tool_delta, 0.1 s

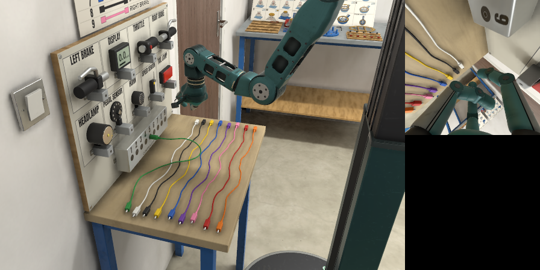R -48 582 1241, -17 76 63, -19 -65 74, 29, tips 0 30 107, 17 10 153, -17 10 153. Base. Camera 1511, 0 50 87, 100 0 0

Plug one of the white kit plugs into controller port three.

R484506525500488514499t500500500i500500500m500500500 B500500500
